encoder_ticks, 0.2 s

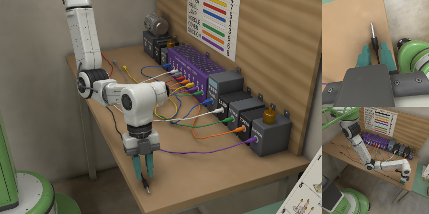R joints 98 21 -28 91 6 -100 25, 376 -533 880, -1 -19 -98, -100 7 0, 24. Torso joints 551. Base. Camera 121 -1336 1553, 32 82 -48, 93 -37 -2
3164,2292,1726,3084,2113,911,2332,24,551,0,0,2048

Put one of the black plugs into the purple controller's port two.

3161,2282,1728,3054,2107,949,2330,24,551,0,0,2048
